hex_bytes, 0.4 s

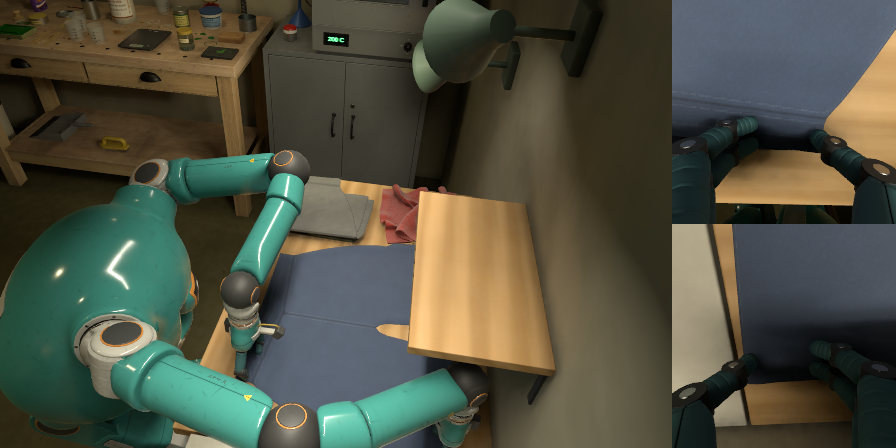R 233 965 435, 0 100 0, 18 0 98, 50, tips 0 -34 146, 12 33 147, -12 33 147. L -167 964 622, -1 100 -1, -17 -2 -98, 50, tips 0 35 145, 12 -33 146, -12 -33 146. Base. Camera 1783, 2 66 75, 100 -3 0

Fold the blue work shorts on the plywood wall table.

802836801800800800FFF80094579C8006F67B98006F67B98007CA7FD800800800FFF8006AD79780091E7B580091A7B5800800800
